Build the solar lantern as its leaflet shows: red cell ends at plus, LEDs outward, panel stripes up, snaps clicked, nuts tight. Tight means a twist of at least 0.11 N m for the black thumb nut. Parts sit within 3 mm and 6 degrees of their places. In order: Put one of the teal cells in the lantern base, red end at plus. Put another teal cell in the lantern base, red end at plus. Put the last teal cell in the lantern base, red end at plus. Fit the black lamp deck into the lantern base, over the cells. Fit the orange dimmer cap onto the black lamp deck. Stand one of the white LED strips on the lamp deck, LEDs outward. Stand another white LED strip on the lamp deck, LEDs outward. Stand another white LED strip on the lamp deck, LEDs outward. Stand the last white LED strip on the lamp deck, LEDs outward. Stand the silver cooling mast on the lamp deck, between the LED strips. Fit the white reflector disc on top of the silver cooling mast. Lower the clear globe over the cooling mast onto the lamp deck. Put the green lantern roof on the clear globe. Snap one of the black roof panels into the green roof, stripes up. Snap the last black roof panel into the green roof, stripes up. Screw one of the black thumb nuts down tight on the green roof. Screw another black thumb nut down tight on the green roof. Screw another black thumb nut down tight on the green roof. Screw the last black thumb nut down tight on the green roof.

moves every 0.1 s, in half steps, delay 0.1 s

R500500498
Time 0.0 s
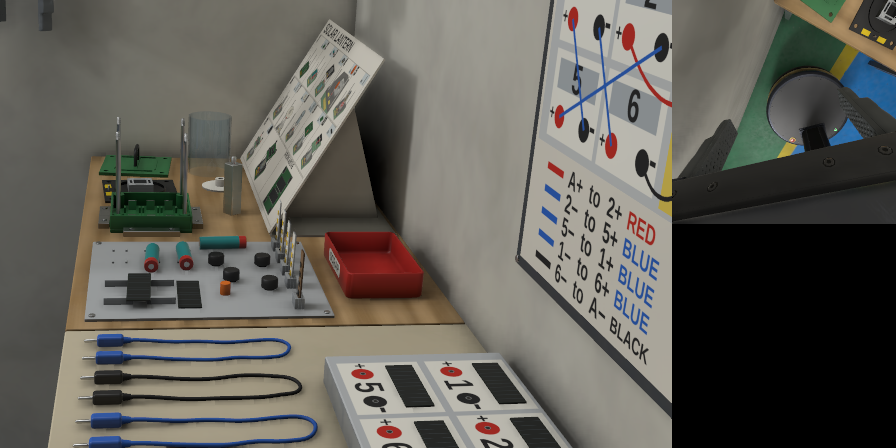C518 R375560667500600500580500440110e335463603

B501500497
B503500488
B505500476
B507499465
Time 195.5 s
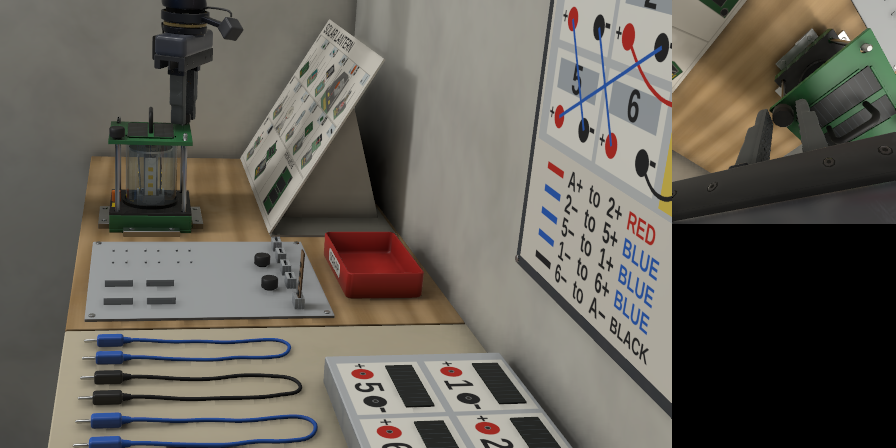C518 R448584619499600500496500400028e388470597

R498498500500382500500
R500498500500382498500
R500500498500382498500
R498500498500382500500
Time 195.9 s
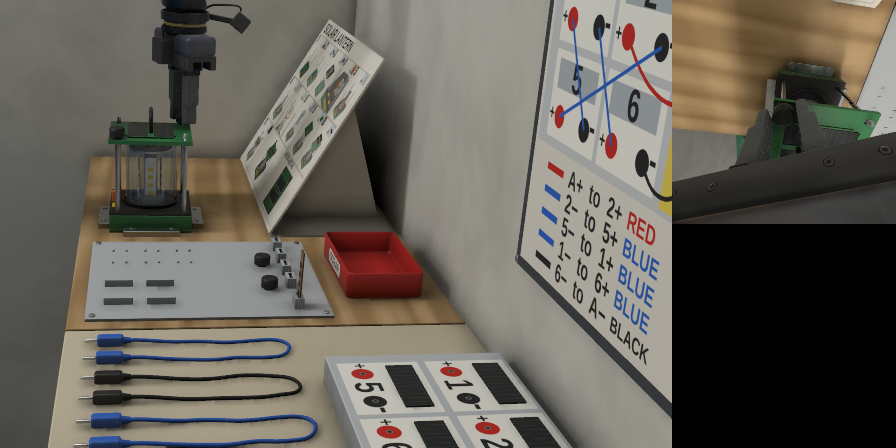C518 R448584619500600500574500433028e388470597

R498500498498382500500
R498498500498382500500
R498498500500382500500
R498498498500384500500
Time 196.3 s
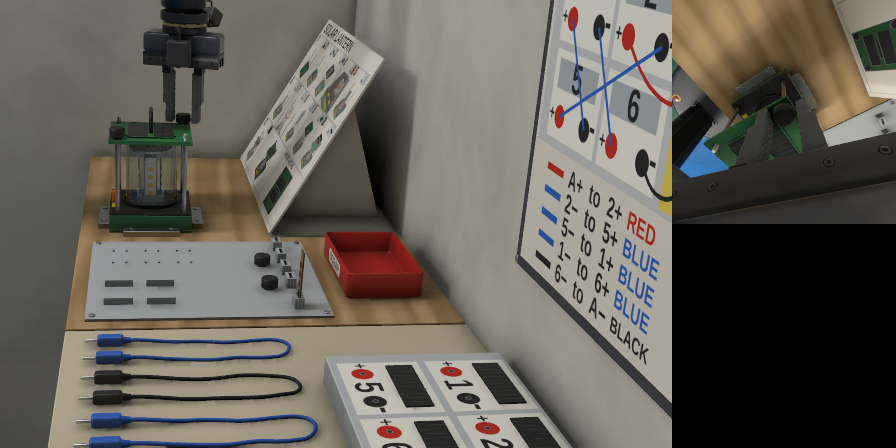C518 R448584619500600500599500515028e388470597

R498500498500384500500
R498500500500384500500
R500500500500390500487
R500498498500428500500
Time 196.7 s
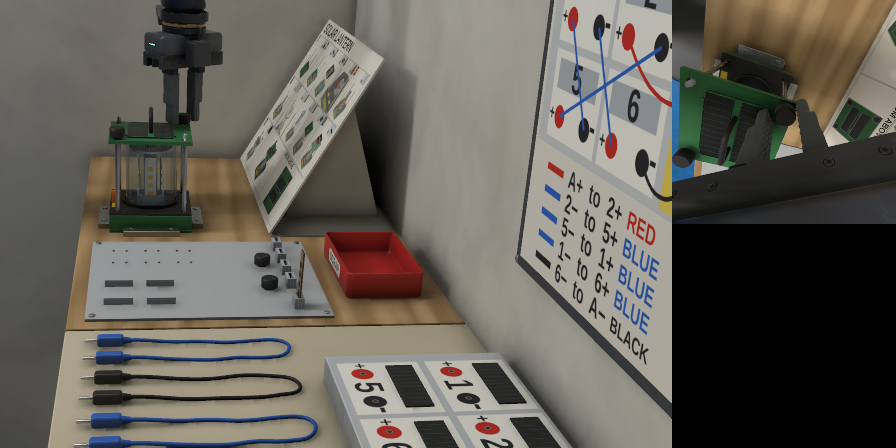C518 R448584619500600500553500585028e388470597

R498498498500476500475
R498498498500540500500
R498498498500588500500
R498498498500610500500
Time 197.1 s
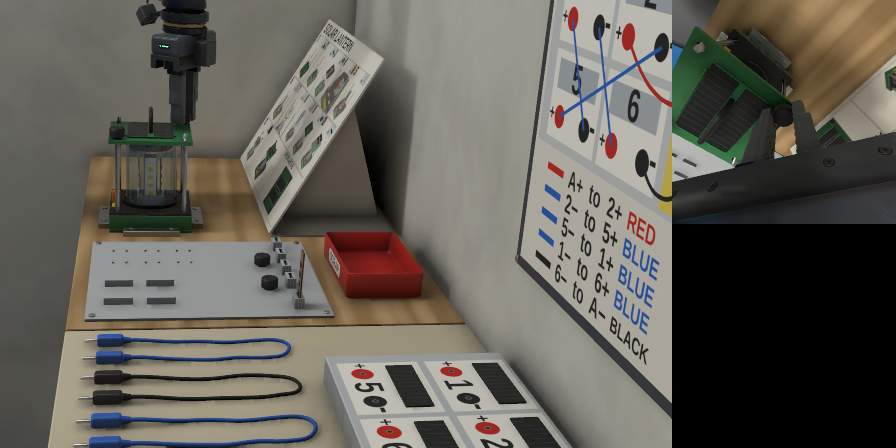C518 R448584619500600500553500585020e388470597

R498498498500614500500
R498498498500614500500
R498498498500614500500
R498498498500614500500
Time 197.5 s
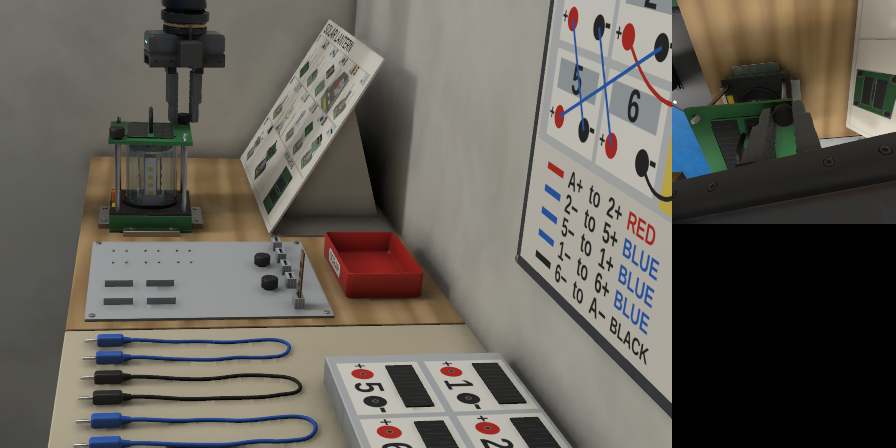C518 R448584619500600500599500516020e388470598

R498498498500614500500
R498498498500614500500
R498498498500614500500
R498498498500614500500
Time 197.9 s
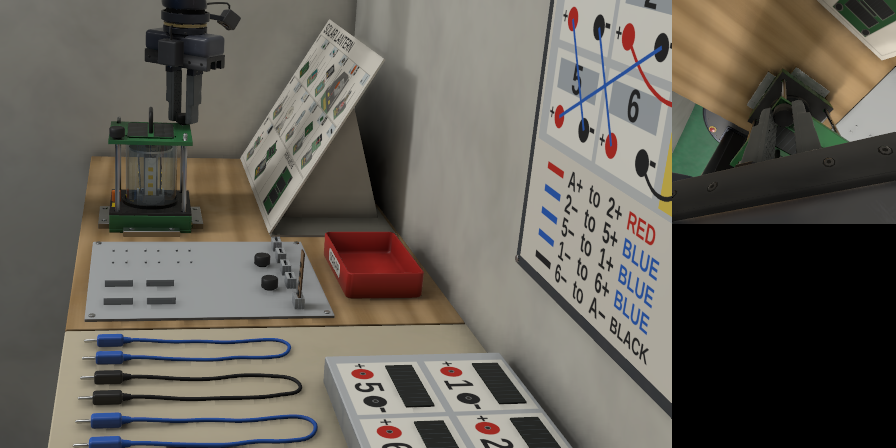C518 R448584619499600500577500437020e388470597

R498498498500614500500
R498498498500612500500
R499498496500614500500
R499498496500614500500
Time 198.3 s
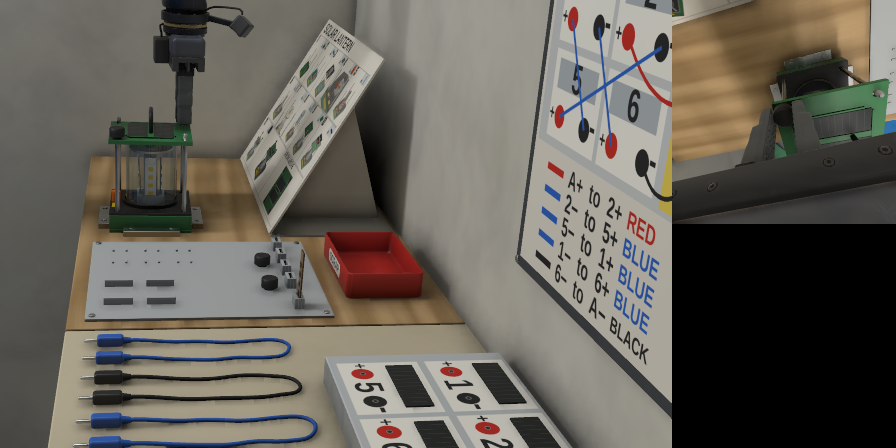C518 R448584619499600500503500400020e388470597

R498498498500614500500
R498498498500614500500
R498498498500612500500
R499498496500612500500
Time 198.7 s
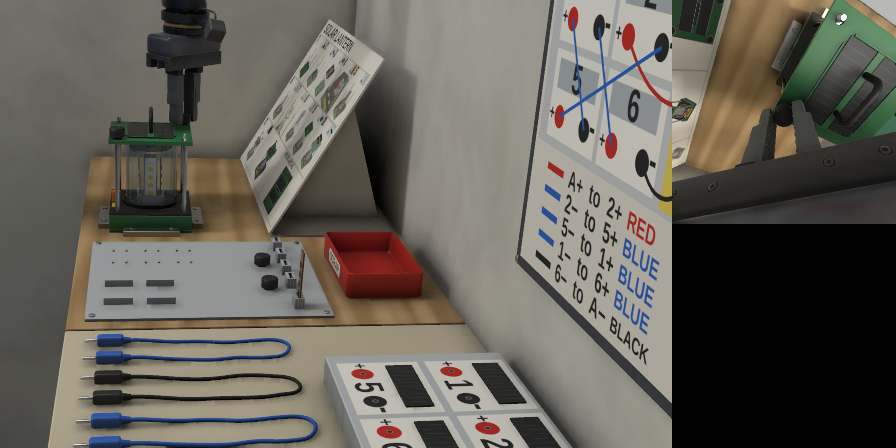C518 R448584619500600500434500425020e388470597

R498498498500610500500
R498498498500596500500
R498498498500578500500
R498498498500568500500
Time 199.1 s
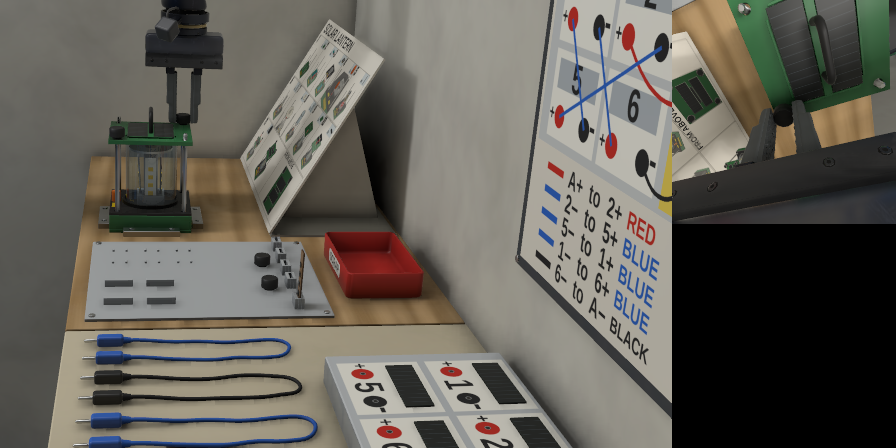C518 R448584619500600500400500493020e388470597

R498498498500562500500
R498498498500538500500
R498498498500516500500
hold
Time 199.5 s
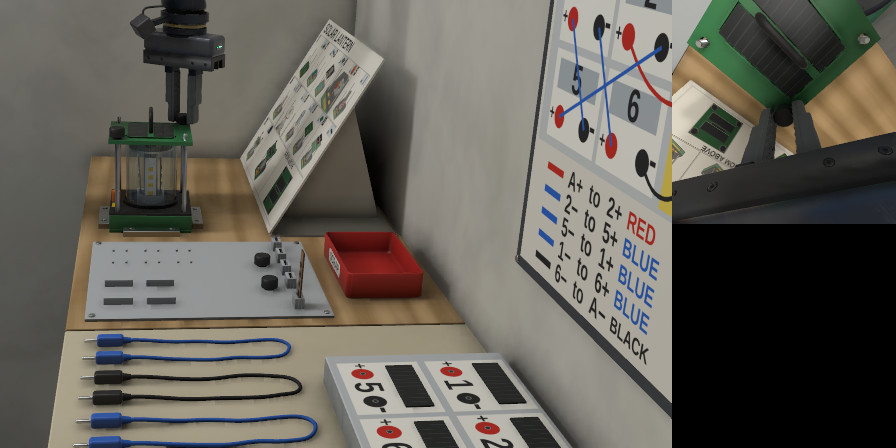C518 R448584619500600500406500534020e388470597

hold
R496498497500502500510
R496498497500502500509
R498498498
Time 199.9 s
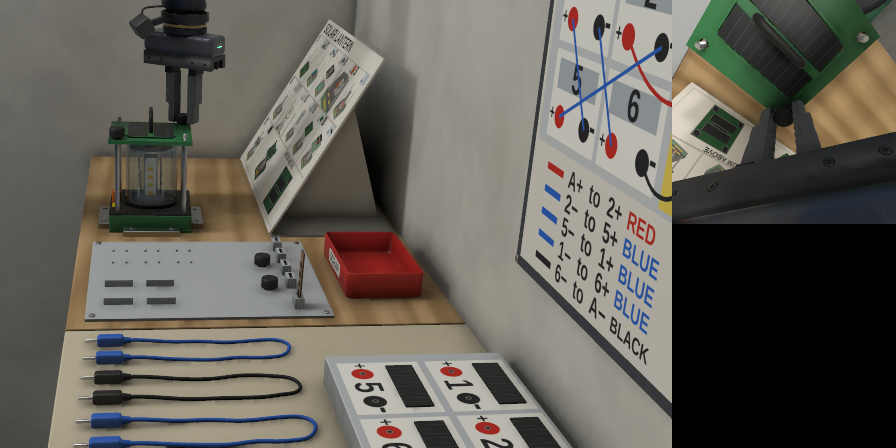C518 R448584619500600500407500535028e388470597

hold
hold
hold
R501470496500498500500
R504444488500490500505
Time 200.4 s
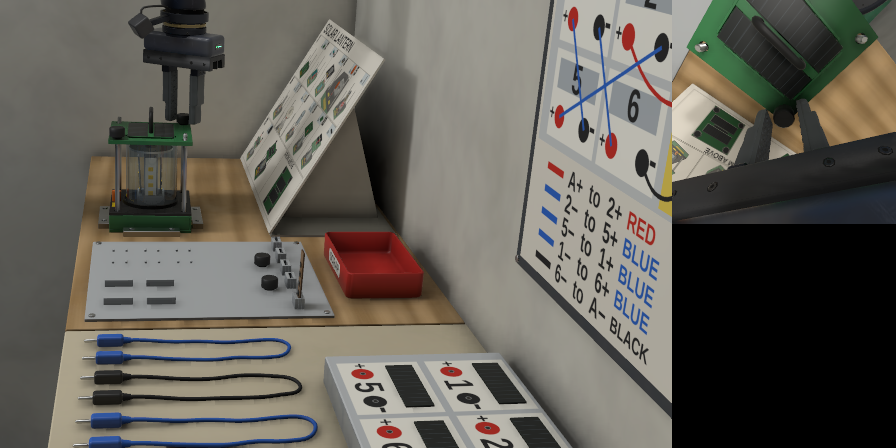C518 R448584619500600500407500536029e387469597

R521448455500466500500
R538472421500440500500
R550504398500422500500
R555528391498414500500
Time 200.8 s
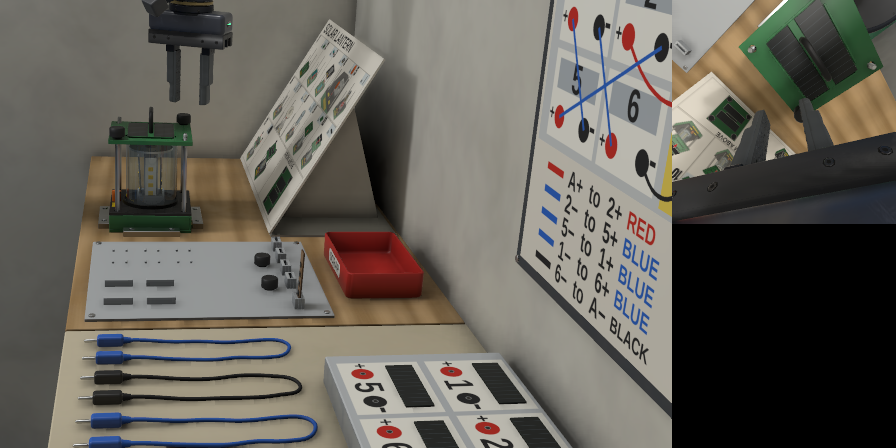C518 R454575607500600501400500504034e388469591

R555542391498414500500
R555544391498414500500
R555542391500414500500
R555542391500412500500
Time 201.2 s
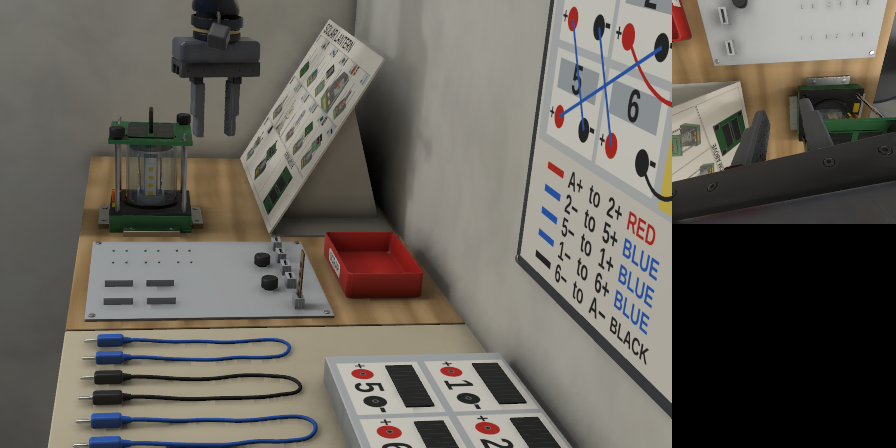C518 R466584584500600500417500444034e400476582

R555542389498412500500
R555542391498412498500
R555544393498414498500
R552548397498418498500
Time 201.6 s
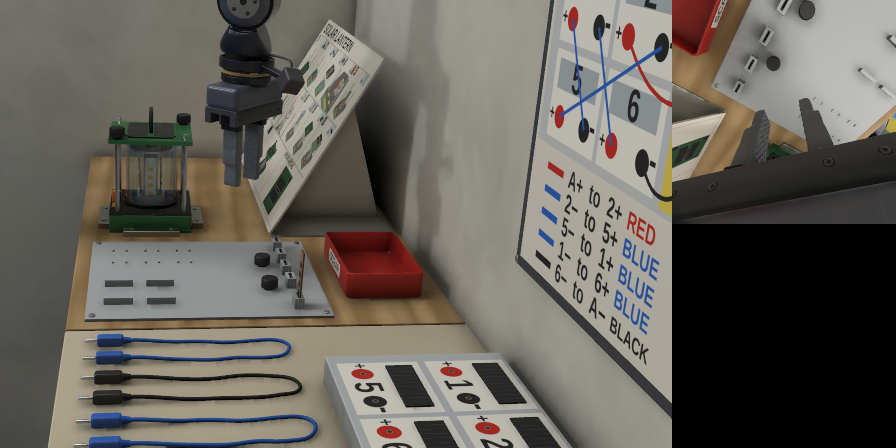C518 R477592563499600500460500408034e409484573

R541562417498434500500
R529574440500450500500
R517570468500472500500
R506552489498490498500
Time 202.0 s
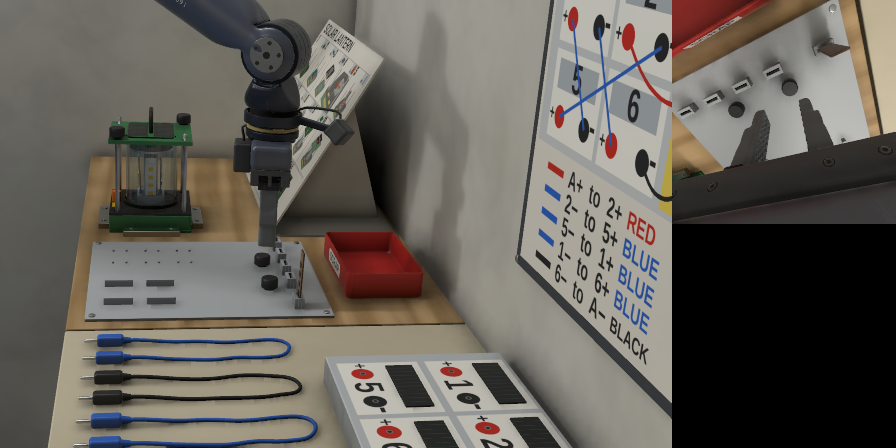C518 R487607544499600501512501401034e421501562

R500526498
R498508502
R498500502500500500500
hold
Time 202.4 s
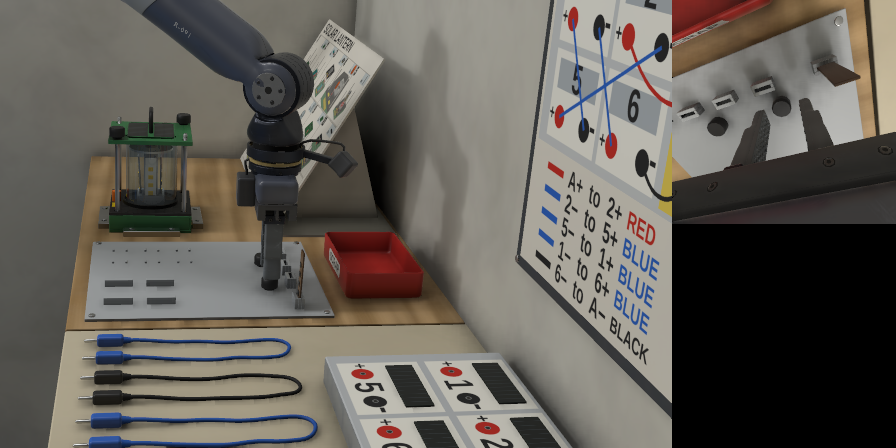C518 R487613544500600500514500401034e422503562

hold
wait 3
R498496502
hold
hold
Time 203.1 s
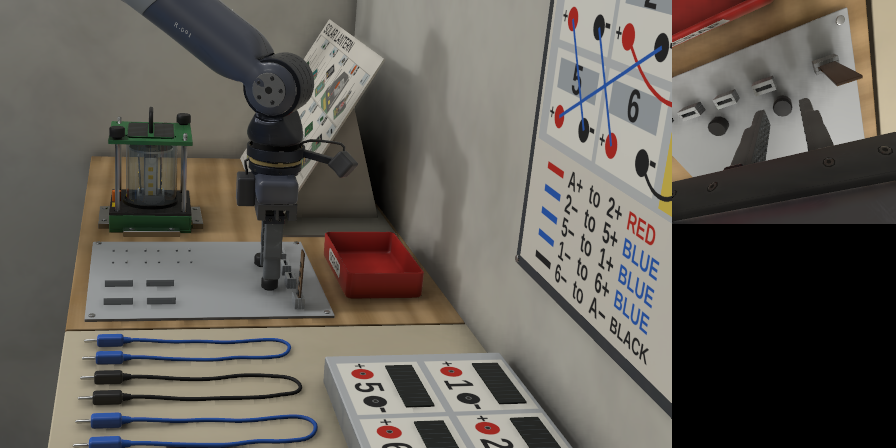C518 R487613544500600500514500401034e422503562

hold
R500510500500504500496
R500520502500510500500
R500522502
R498518500
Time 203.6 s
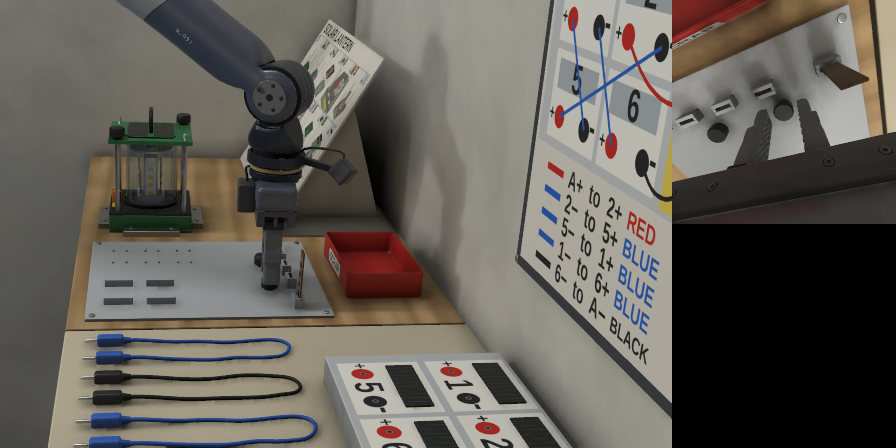C518 R487616544499600500510500400030e424505562

R498508500
R498502500
R498498500500500498470
hold
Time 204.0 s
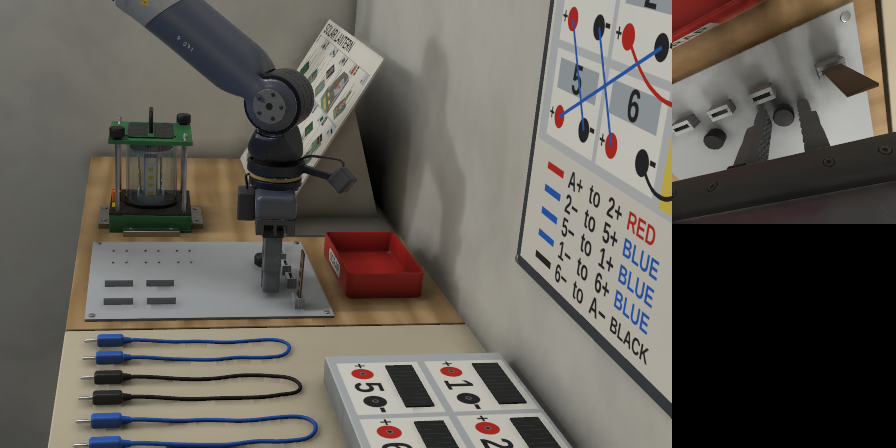C518 R487617544500600500510500401029e424505562

R498498500
hold
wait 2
R497472504500496500500
R493442507500488500500
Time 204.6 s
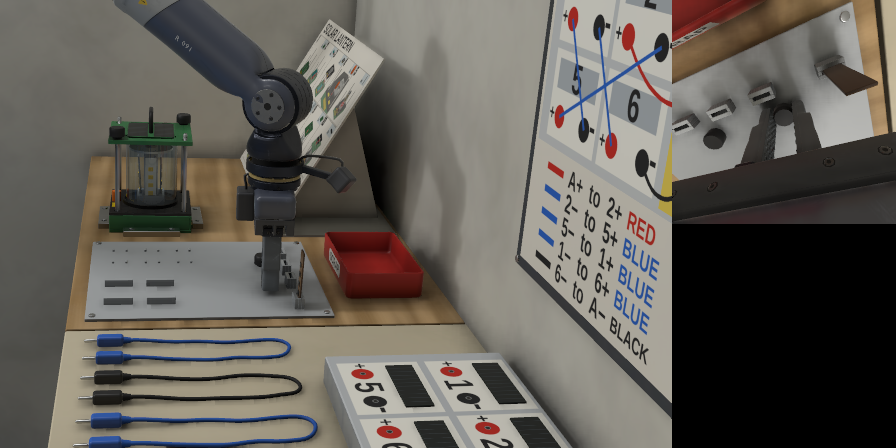C518 R487617544500600500510500401020e423504562

R482418524498464500500
R469412542500436500500
R461422557500416502500
R457442560500408502500
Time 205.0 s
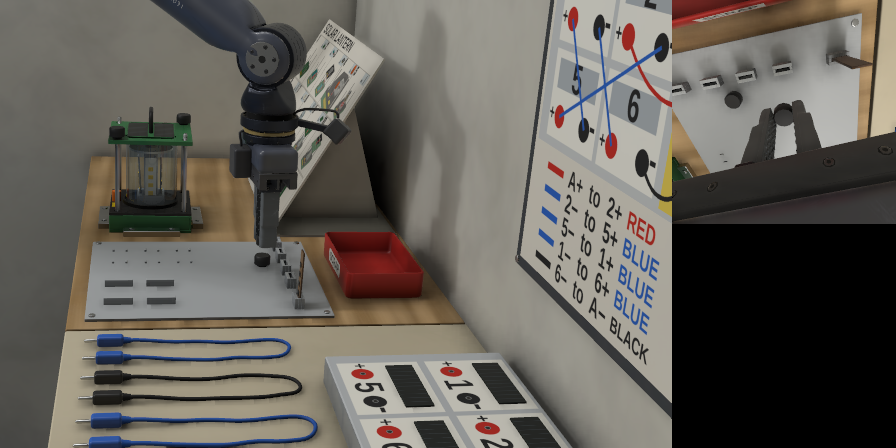C518 R483600550501600500544500410020e414490567

R456450562500404502500
R457450560500404500500
R456452562500402500500
R456452564500400502500
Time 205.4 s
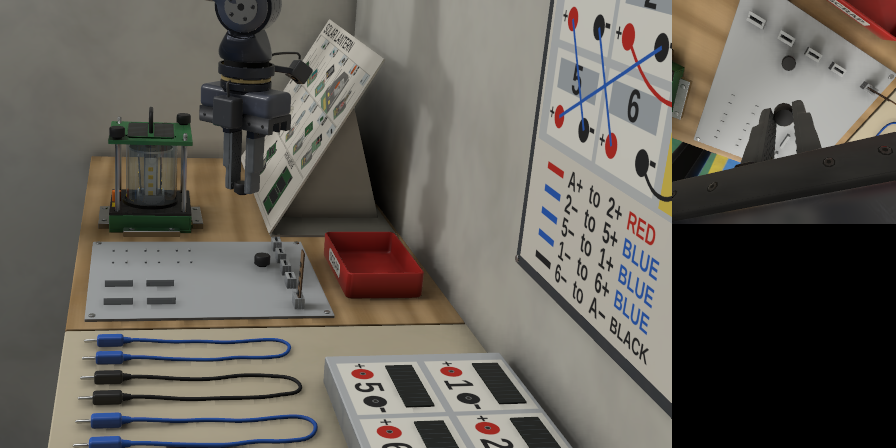C518 R474589564501600500592499461020e404479575

R454450562500402502500
R455450560500402502500
R457452560502402500500
R456452562502404500500
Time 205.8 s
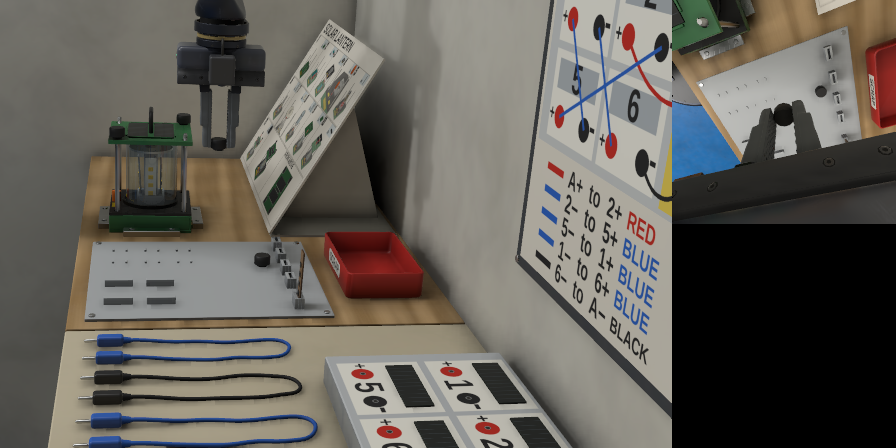C518 R465579577500600499594500533020e393471581

R456452562500402500500
R457458560500404500500
R459480557500408502500
R464508549500418502500
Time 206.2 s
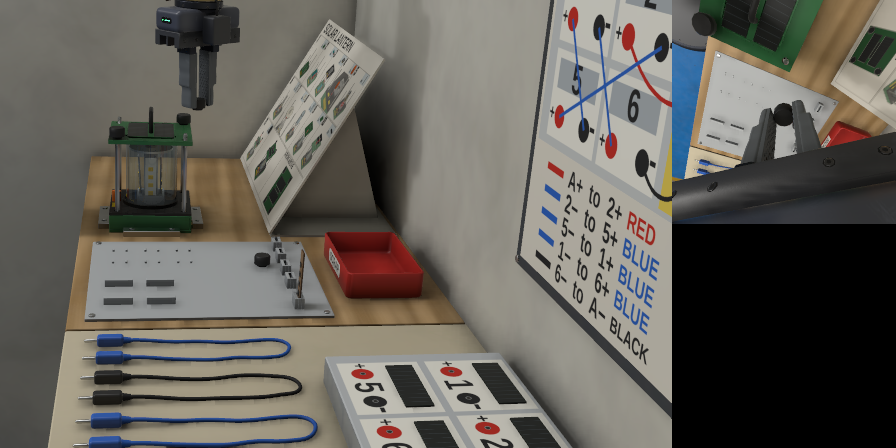C518 R455570591500600500548500588020e383466586

R477530531500450500500
R490536513502478500500
R498526502
hold
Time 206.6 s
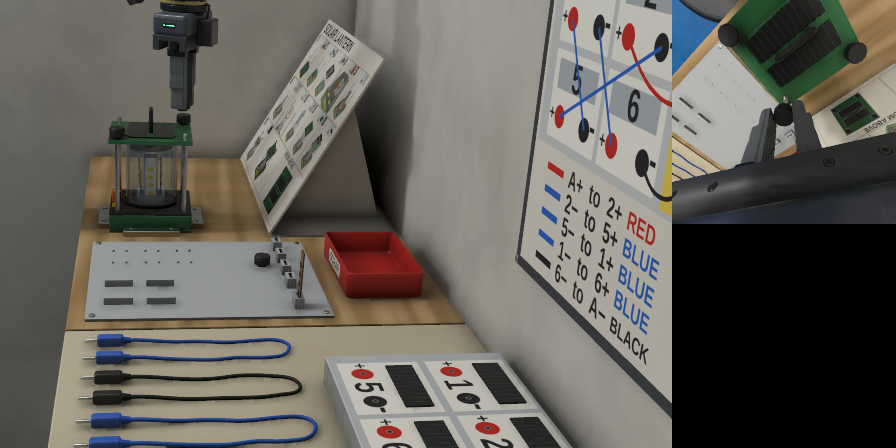C518 R451576596500600500518500598020e384467587

hold
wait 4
R500500498
hold
hold
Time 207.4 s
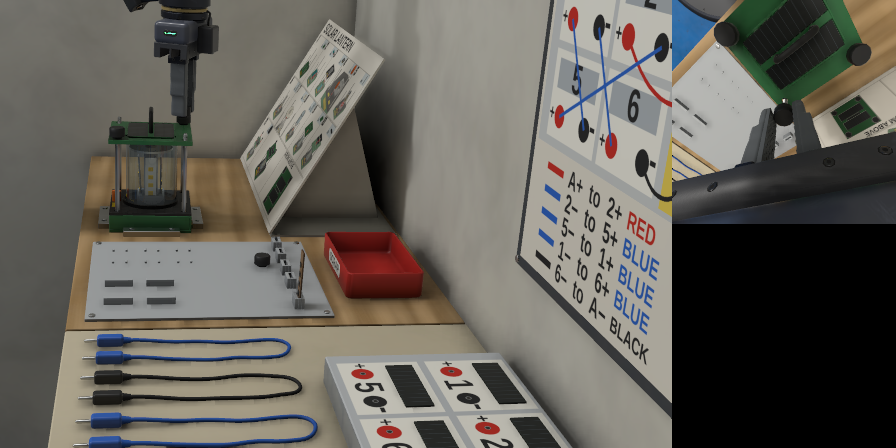C518 R452576596500600500518500598020e384467587

hold
R502518498
R507534497
R507534497
R502524498
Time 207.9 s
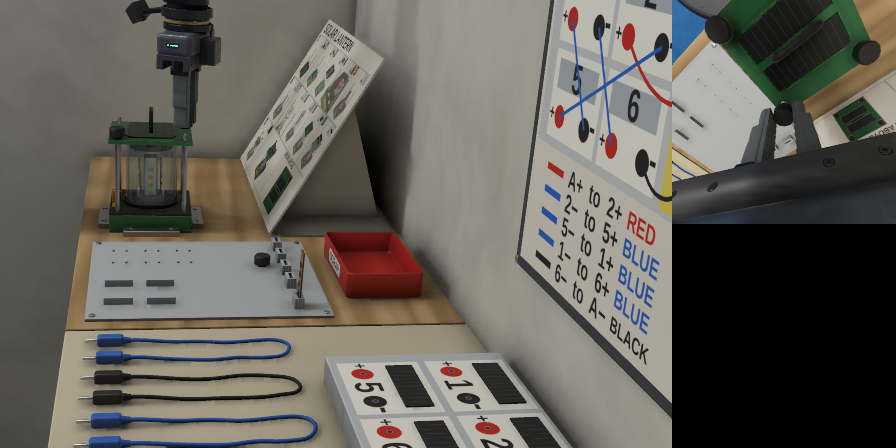C518 R453581596499600500518500598020e387468588

R498512500
hold
hold
R500500500
hold
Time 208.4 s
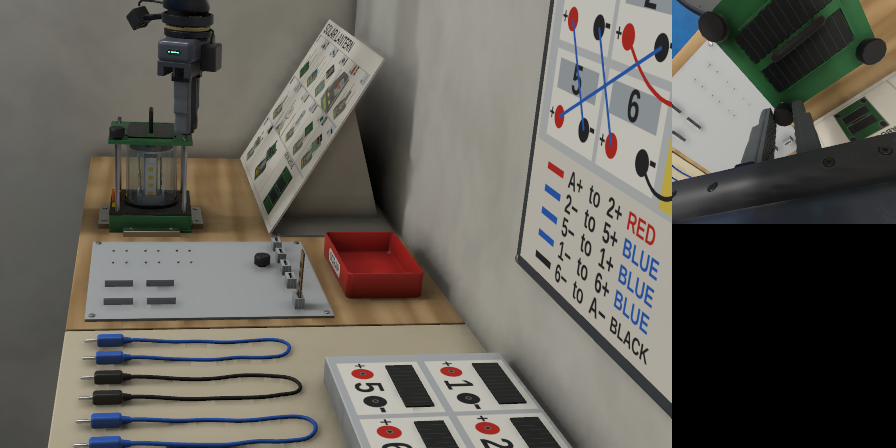C518 R453582596500600500518500598020e389469588

hold
hold
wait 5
R498504500500548500504
R496508499500596500500
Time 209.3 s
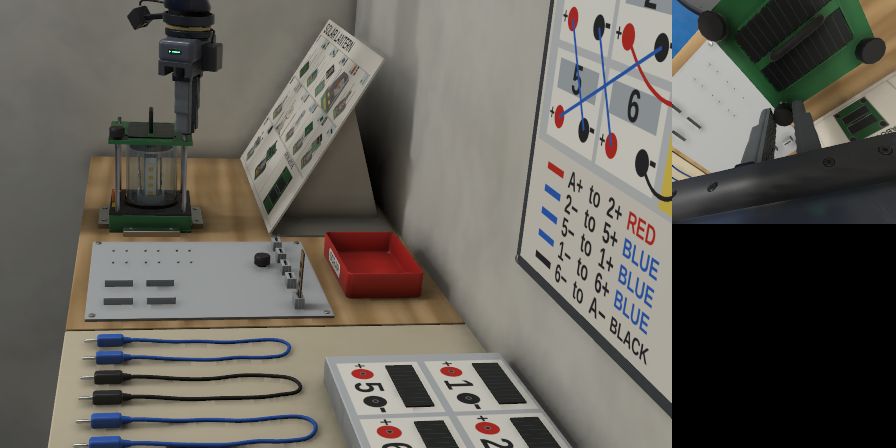C518 R453582596500600500522500597020e389469588

R496508499500614500500
R496506499500616500500
R498504500500616500500
R498500498500616500500
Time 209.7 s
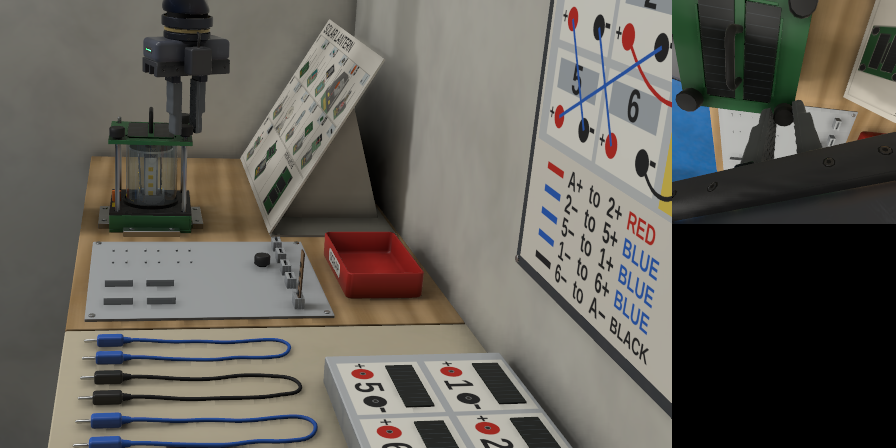C518 R453583596500600500592500539021e389469588

R498496498500616500500
R498496498500616500500
R498496498500616500500
R498496498500614500500
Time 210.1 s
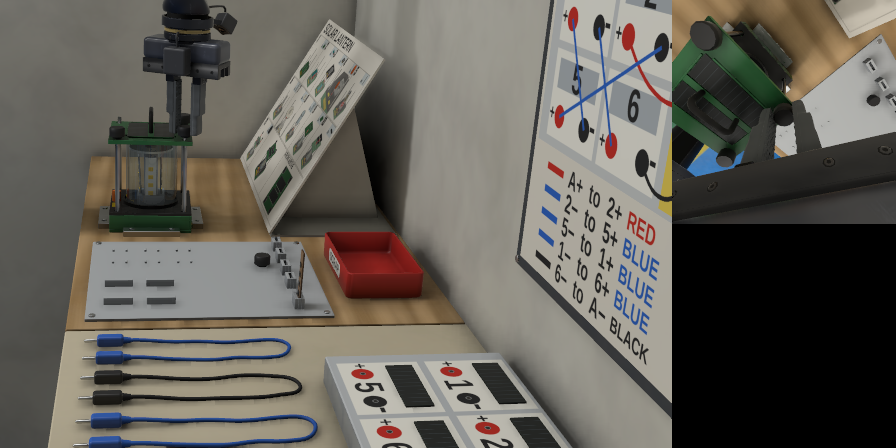C518 R453583596500600500589500455020e389469588

R498496498500616498500
R498496498500616498500
R498496498500614500500
R500496500500616500500
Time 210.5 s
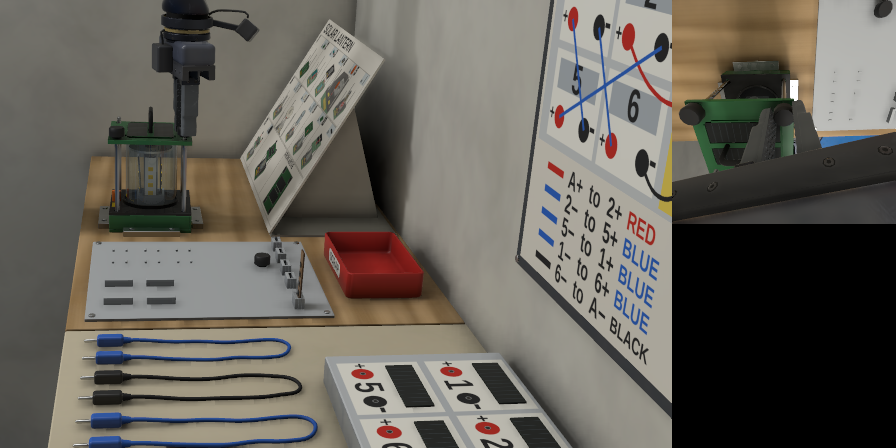C518 R452583596500600500524500403020e389469588

R500496500500616500500
R498496500500616498500
R498496498500616498500
R498496498500614500500
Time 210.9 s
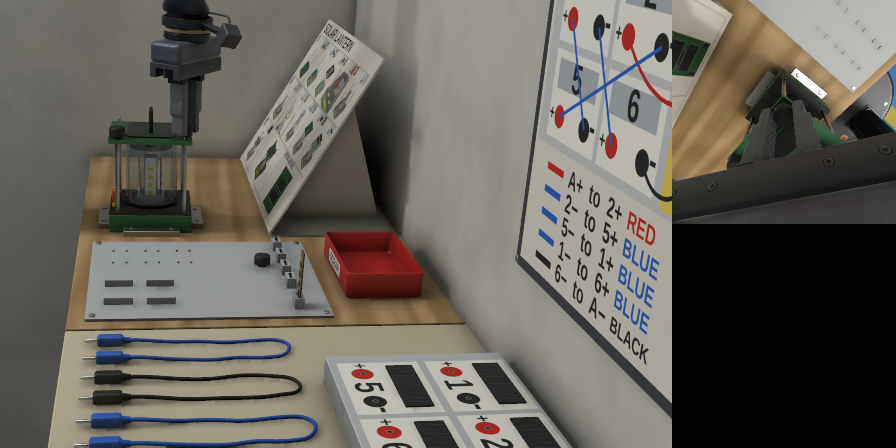C518 R452583596500600500441500419020e389469588

R500496498500614500500
R500496500500614498500
R500496500500616498500
R500496498500616500500
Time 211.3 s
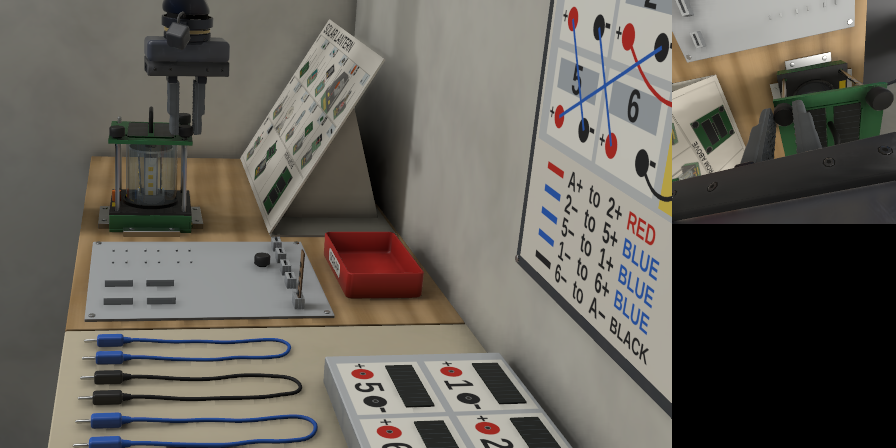C518 R453583596500600500400500492020e389469588

R500496498500618500500
R500496498500616498500
R498496498500616498500
R498496498500608500510
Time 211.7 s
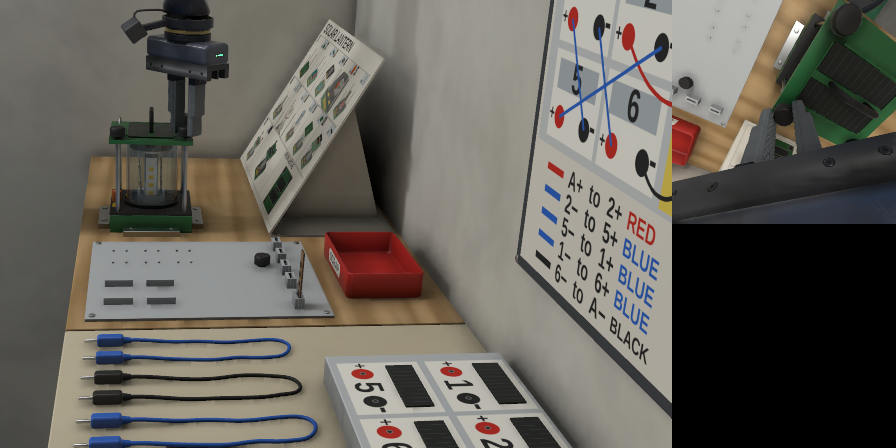C518 R453583596500600500422500563020e389469588

R500496498500570500507
R500496498500522500500
R496498499500460500500
R496500499500410500500
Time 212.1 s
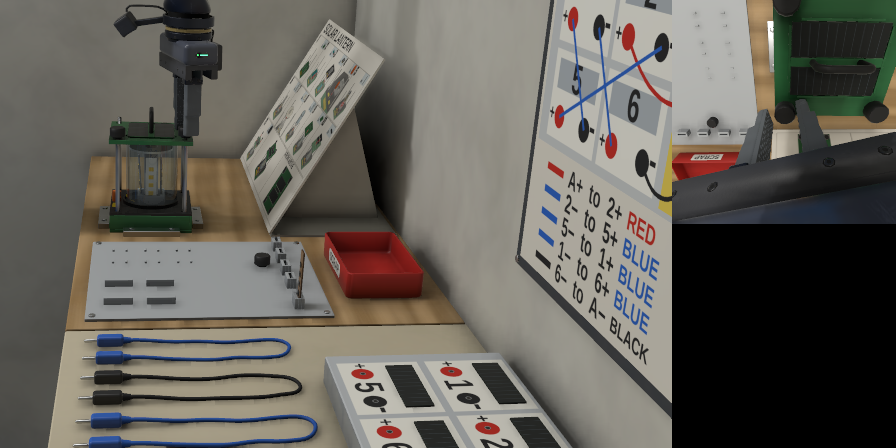C518 R453583596500600500444500583027e389469588

R496500499500386500500
R498500498500382500500
R500498498500382500500
R500498500500382500500
